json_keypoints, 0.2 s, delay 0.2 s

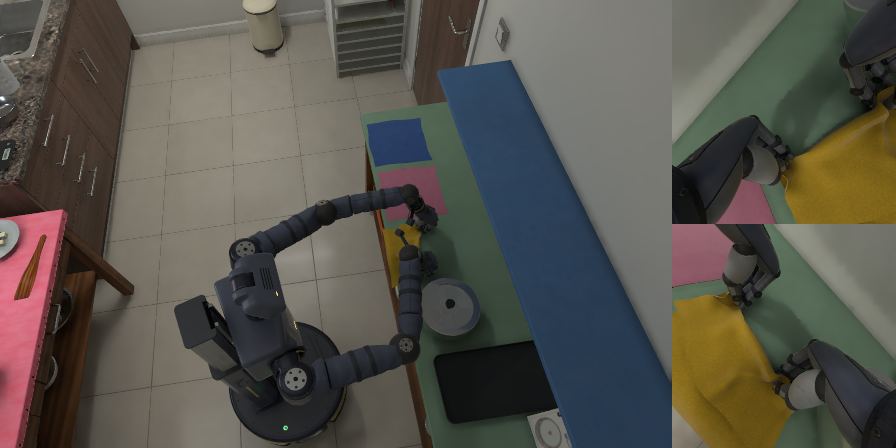R 638 15 800, -16 6 -99, 99 -3 -16, 0, tips 19 40 123, 21 54 125, 7 49 127, -12 47 122, -28 49 109. L 729 148 798, -16 5 -99, -82 55 16, 0, tips 15 -45 121, 22 -49 125, 3 -44 124, -13 -47 122, -28 -49 109. Base. Camera 130 -546 2378, 17 48 -86, 90 -42 -6
{"right": {"points": [656.7, 8.3, 918.6, 628.0, 15.5, 801.9, 647.7, 14.9, 798.7], "thumb": [19.4, 40.3, 122.7], "index": [21.3, 54.5, 125.3], "middle": [7.2, 49.3, 126.8], "ring": [-12.3, 47.4, 121.9], "little": [-27.8, 48.8, 109.4]}, "left": {"points": [748.7, 141.5, 915.8, 721.1, 153.1, 799.2, 737.4, 142.0, 795.9], "thumb": [14.8, -44.8, 121.2], "index": [21.5, -49.2, 125.3], "middle": [3.2, -43.5, 124.2], "ring": [-12.8, -46.6, 121.6], "little": [-27.6, -48.6, 108.9]}, "base": [0.0, 0.0, 0.000]}

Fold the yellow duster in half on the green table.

{"right": {"points": [663.3, 6.5, 918.1, 633.7, 13.2, 801.6, 653.4, 12.6, 798.3], "thumb": [16.1, 39.4, 121.7], "index": [21.0, 58.6, 124.3], "middle": [5.1, 56.2, 124.8], "ring": [-12.3, 56.4, 121.9], "little": [-28.8, 60.8, 110.4]}, "left": {"points": [750.4, 141.5, 916.4, 722.8, 153.1, 799.7, 739.2, 142.0, 796.5], "thumb": [15.8, -38.8, 122.2], "index": [20.8, -54.3, 125.4], "middle": [3.2, -57.6, 125.2], "ring": [-13.8, -59.7, 122.6], "little": [-28.6, -60.6, 109.9]}}
